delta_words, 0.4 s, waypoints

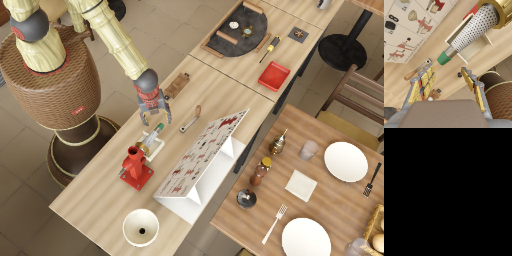R -77 1176 696, 10 99 6, -96 11 -24, 74. Base. Camera 1328, 5 87 49, 100 -5 0

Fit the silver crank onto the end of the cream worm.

R right 68 down 24 away 10 tipaway 12 cw 44 tipleft 2 close 28 B500500500
